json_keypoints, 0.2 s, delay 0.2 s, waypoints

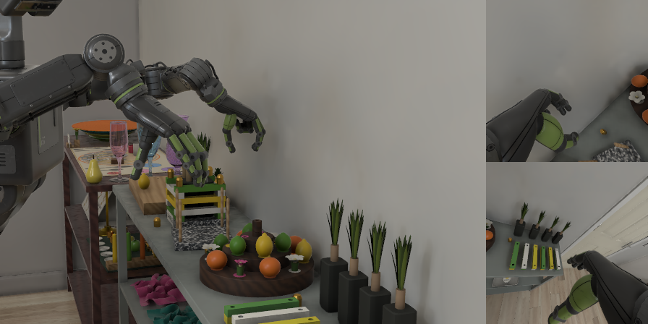R 433 -453 318, 0 0 -100, 98 -22 0, 96, tips 15 -12 123, 21 106 124, 4 106 125, -13 107 122, -28 104 102. L 545 183 257, 7 15 -99, -97 -20 -9, 43, tips 15 -18 124, 24 -76 126, 6 -76 125, -10 -40 66, -22 -39 60. Base. Camera 584 -1655 580, -2 98 -19, 100 2 1
{"right": {"points": [432.7, -453.9, 437.9, 376.0, -440.7, 318.0, 489.2, -466.1, 317.8], "thumb": [15.0, -12.0, 123.1], "index": [21.1, 105.6, 124.2], "middle": [4.0, 106.3, 125.3], "ring": [-12.5, 106.7, 121.6], "little": [-28.1, 104.4, 102.2]}, "left": {"points": [537.2, 165.3, 375.1, 514.5, 176.5, 253.7, 575.6, 189.2, 259.6], "thumb": [15.1, -18.0, 124.2], "index": [23.5, -75.8, 125.5], "middle": [6.4, -75.6, 125.5], "ring": [-9.8, -40.0, 66.2], "little": [-21.6, -38.8, 59.6]}, "base": [0.0, 0.0, 0.000]}

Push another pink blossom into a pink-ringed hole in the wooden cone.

{"right": {"points": [432.3, -453.5, 438.0, 376.1, -441.1, 317.8, 489.4, -465.9, 318.2]}, "left": {"points": [517.6, 264.5, 394.2, 493.6, 274.2, 272.8, 553.9, 292.8, 278.9], "thumb": [15.1, -17.3, 124.2], "index": [23.3, -76.2, 125.5], "middle": [6.8, -76.1, 125.5], "ring": [-9.9, -41.0, 65.6], "little": [-21.4, -38.7, 59.6]}, "base": [0.4, -0.7, 0.000]}
